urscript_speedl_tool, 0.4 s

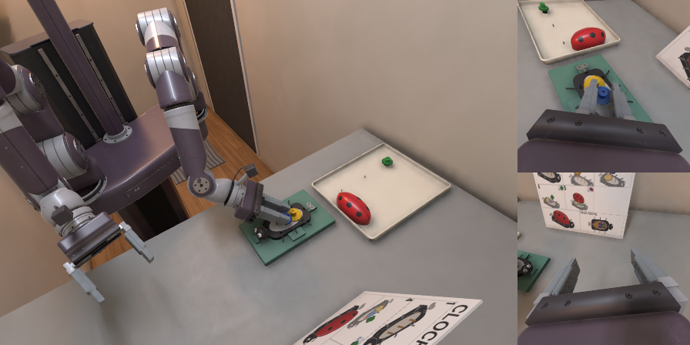R -316 489 261, 66 49 -56, -61 -9 -79, 94. L -13 606 466, 84 53 -10, -12 0 -99, 25. Base. Camera 663, -9 69 72, 99 13 0

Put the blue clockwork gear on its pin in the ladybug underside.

speedl(in_tool([0.000, 0.000, 0.000, 0.00, 0.00, 0.00]), a=5) # right
rq_move(0) # right
speedl(in_tool([0.009, 0.001, -0.005, 0.00, 0.00, 0.00]), a=5) # left
rq_move(174) # left
set_base([0.000, 0.000, 0.000])
